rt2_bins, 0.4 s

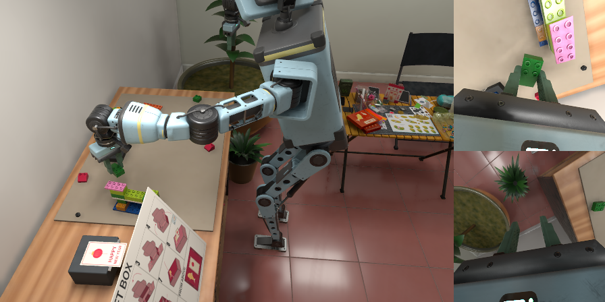R 338 -297 202, 0 0 -100, 19 98 0, 39. L 596 533 119, 1 0 -100, 55 83 0, 30. Base. Camera 77 1271 963, 13 -72 -68, -98 -18 1

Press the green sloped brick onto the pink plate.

0 128 128 128 128 128 128 164 118 150 148 128 128 180 207 128 128 128
